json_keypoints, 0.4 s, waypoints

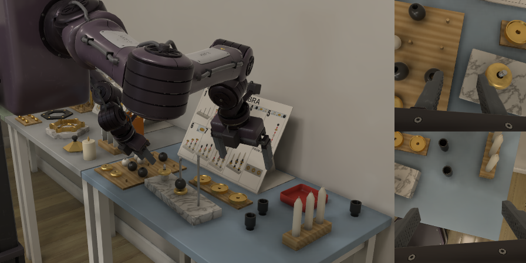R 392 -345 270, 41 13 -90, 29 -96 0, 110. L 439 144 96, 60 5 -80, 9 -100 0, 44. Base. Camera -353 -1063 709, 60 72 -34, 77 -64 0
{"right": {"points": [342.5, -360.5, 378.6, 373.0, -282.9, 270.6, 411.2, -407.1, 270.3]}, "left": {"points": [366.8, 138.4, 192.0, 441.7, 112.4, 96.4, 436.2, 176.6, 96.2]}, "base": [0.0, 0.0, 0.000]}

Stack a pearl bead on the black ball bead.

{"right": {"points": [342.6, -360.2, 378.3, 373.0, -282.7, 270.2, 411.1, -406.9, 270.0]}, "left": {"points": [435.6, 230.6, 156.4, 514.9, 235.9, 60.9, 484.8, 292.9, 60.8]}}
